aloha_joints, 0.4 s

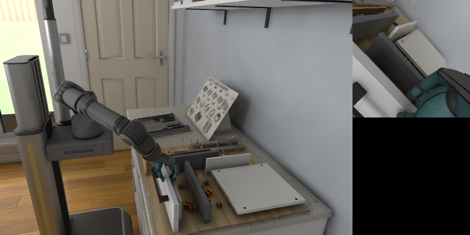R joints 101 63 59 70 -20 51 -59, 352 -459 111, 0 0 -100, 100 0 0, 11, tips 13 27 104, 18 50 105, 3 51 105. Torso joints 496. Base. Camera 197 -1162 627, 24 90 -37, 97 -25 2
[1.757, 1.092, 1.038, 1.221, -0.357, 0.883, -1.025, 0.14, 0.013, 0.027, 0.104, 0.018, 0.050, 0.105, 0.003, 0.051, 0.105, 0.496, 0.000, 0.000, 0.000]

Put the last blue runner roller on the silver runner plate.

[1.670, 1.163, 1.020, 0.992, -0.359, 1.003, -1.069, 0.00, 0.015, 0.046, 0.097, 0.017, 0.037, 0.100, 0.003, 0.043, 0.102, 0.496, 0.000, 0.000, 0.000]
